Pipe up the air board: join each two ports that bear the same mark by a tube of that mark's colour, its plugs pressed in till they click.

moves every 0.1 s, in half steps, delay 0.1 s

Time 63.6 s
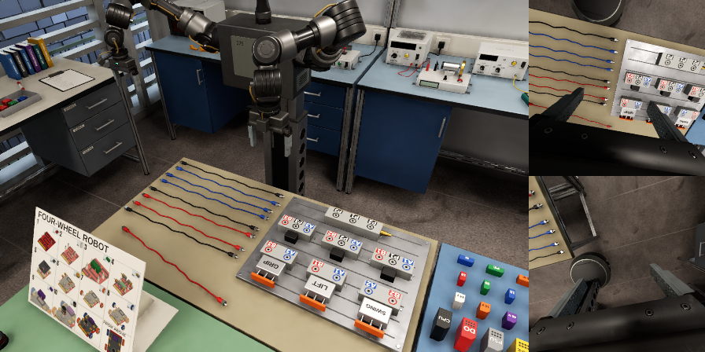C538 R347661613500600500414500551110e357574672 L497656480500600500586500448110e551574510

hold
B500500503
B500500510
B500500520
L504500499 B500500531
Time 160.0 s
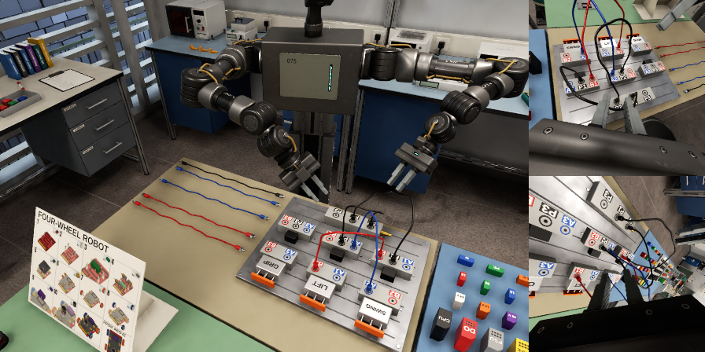C538 R532676449561576479579445528024e444614503 L590677460439570463448500585024e684621519

R374504511551570490500 L430372462e449424433
R374528507551572488500 L407386461e434418421
R379548504551572488500 L387408464e414422412
R385558501549572489500 L374426466500500500509e400424412
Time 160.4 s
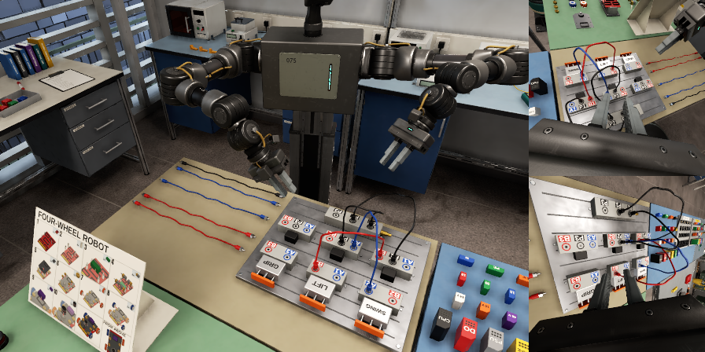C538 R508677451556579478574439470024e428615510 L576653453439571464449500586024e675608508

R391566498547572489500 L364448472
R394574496547574489500 L357462475498500500516
R398580493545574487500 L353478478
R403586490543574488500 L349492478500500500507e364466431
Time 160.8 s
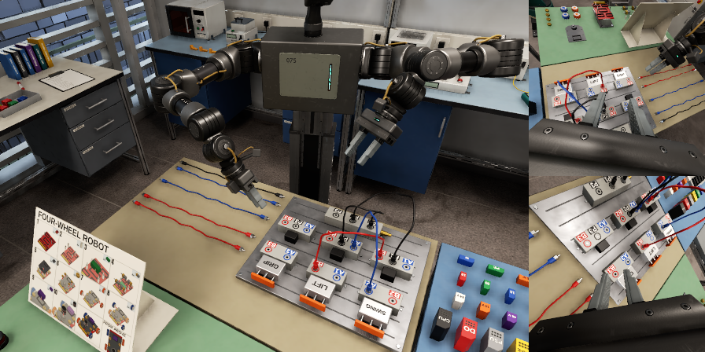C538 R487690451552582477542452423024e417624517 L550643447440571464449500586040e654595491

R417590488543574488500 L352508482e362480440
R434592490541574488500 L355520487500500502507e363490450
R456584490539572488500 L368534494498500502500
R474572492535568489500 L381546502498500500507
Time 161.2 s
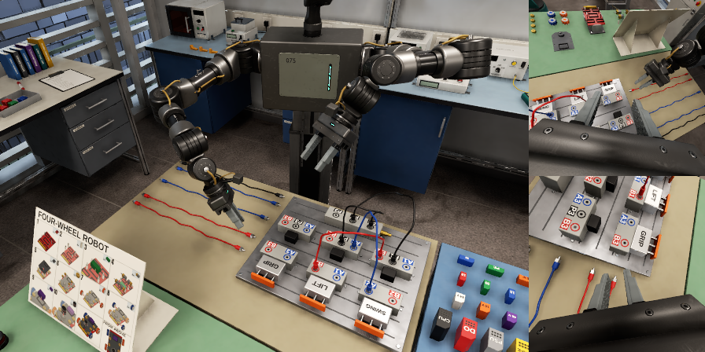C538 R472707449548585476494476403024e413635521 L521645444440571465449499586054e627590479

R489552494529560490500 L404550508498500500500
R495536497523550492500 L429550513500500500503
R500518498518536495500 L456540515
R502506500512524496500 L473528512
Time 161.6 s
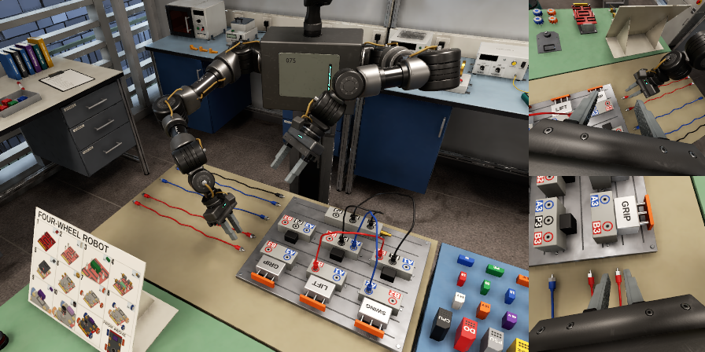C538 R469717448544586474456496410024e415643521 L503655446440571464449500586064e607594474

R502500500506514497500 L487516508
hold
R500500500502502500500
hold
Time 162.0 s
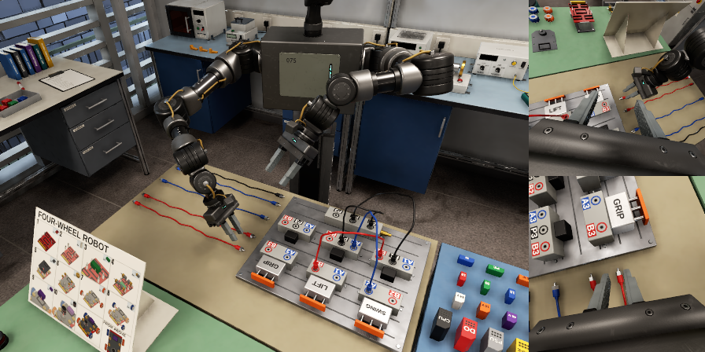C538 R469717448543586474448500414024e415645521 L500657447440571464449500586064e603596473

hold
hold
hold
R500510500497500496500
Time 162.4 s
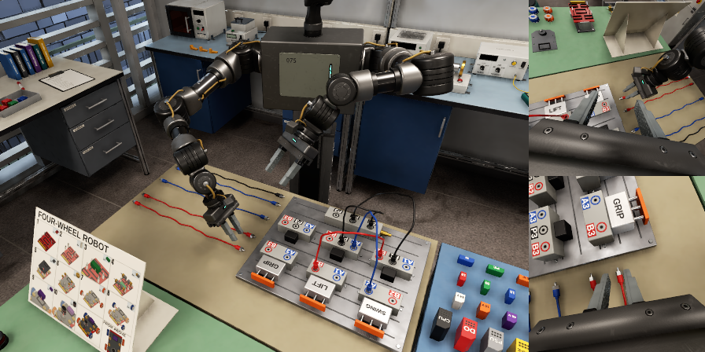C538 R469717448543587475448500414024e416645521 L500657447439571464449500586064e603596473

R500522500495500491500
R500538502489500483500
R500546500487498478500
R500552500486498474500
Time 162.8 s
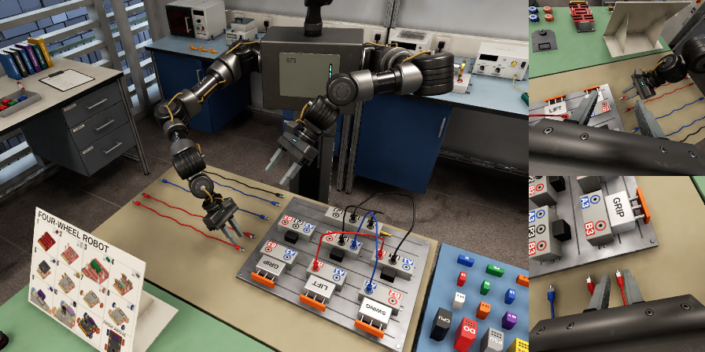C538 R469722448549582471449500414024e414649523 L500657447439571464449500586064e603596473

R498546500486500476500
R500534500489500483500
R500524502493500491500
R500512500
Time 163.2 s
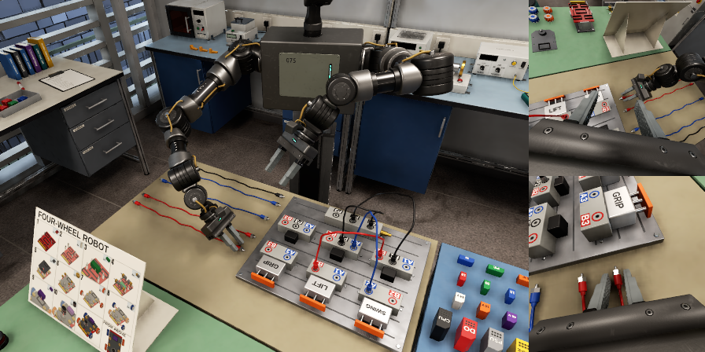C538 R469731447560572465449500414024e413659529 L500657447440571464449500586064e603596473

R500506500
hold
hold
R500500500500500500476
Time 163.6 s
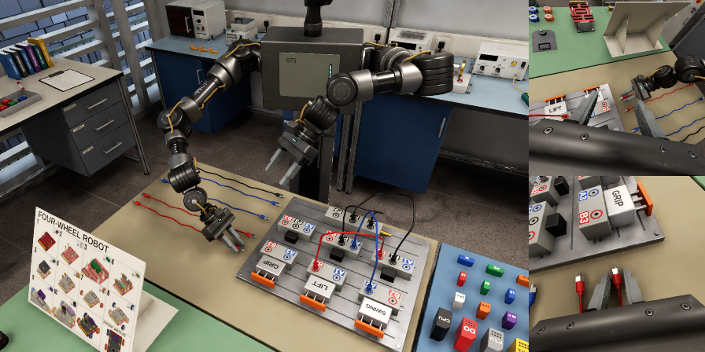C538 R469732447561571464449500414024e413660530 L500657447439571464449500586064e603596473

hold
hold
hold
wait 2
R500472502e486480504
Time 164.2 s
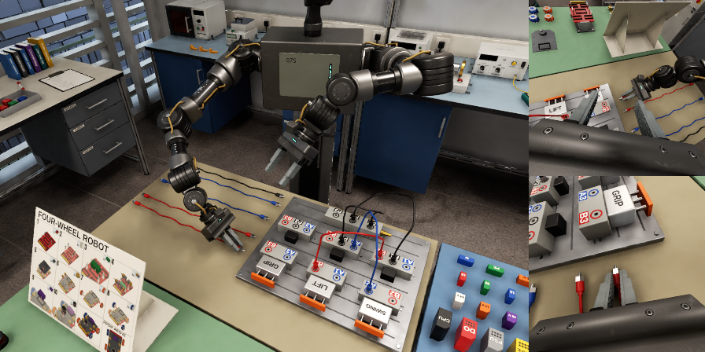C538 R469732447561571464449500414012e413660530 L500657447439571464449500586064e603596473

R500440502e478468503
R496402503500500498500e467450507
R493384507499500496500e461440512
R485364508497500492500e455436523
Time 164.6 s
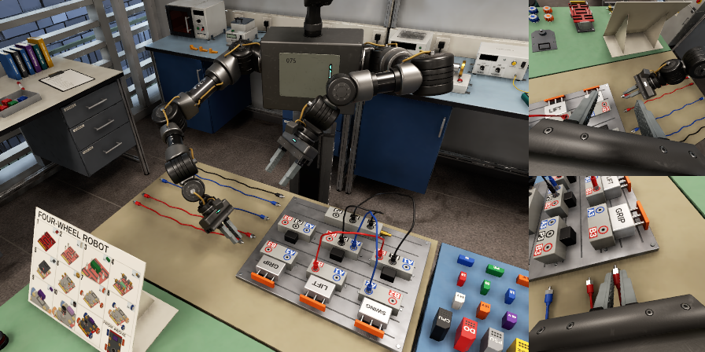C538 R469719448561571464449500414012e409655530 L500658447439571464449500586064e603596473

R481354511494498489500
R476350514492496485500
R472350516489496483500
R470350519489498481500
